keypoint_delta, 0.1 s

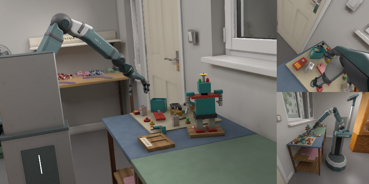R -33 399 1765, -3 100 9, 89 -1 46, 82, tips 15 -2 124, 24 95 126, 6 96 125. Base. Camera 557, -2 22 98, 100 8 0

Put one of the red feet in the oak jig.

R502536526487497532502496519t500499500i500500500m500500500 B500500500
